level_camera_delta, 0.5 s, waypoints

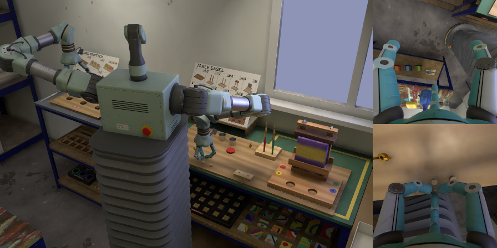R 55 1083 1522, 0 100 0, 30 0 -95, 15, tips 0 -15 132, 14 8 133, -14 8 132. L -563 690 1646, 0 100 0, 99 0 17, 142, tips 0 82 147, 71 -41 147, -71 -41 147. Base. Camera 1131, -1 50 86, 100 3 0

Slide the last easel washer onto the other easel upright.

R636384490501503499485t500502499i496498497m503498498 L500500500 B500500500
